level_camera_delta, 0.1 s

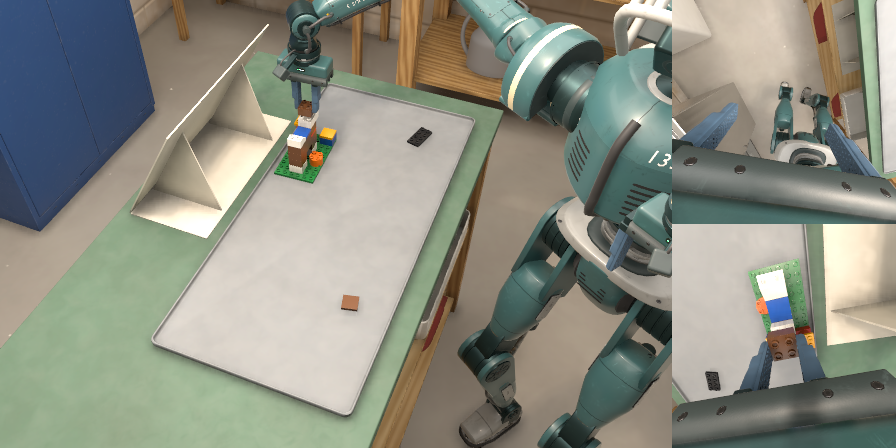R -67 942 1217, 0 100 -1, -94 1 33, 30. L 394 685 509, 0 100 0, -56 0 83, 110. Base. Camera 1089, 0 74 67, 100 0 0

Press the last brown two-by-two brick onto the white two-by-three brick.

R499504500500500500470 B500500500
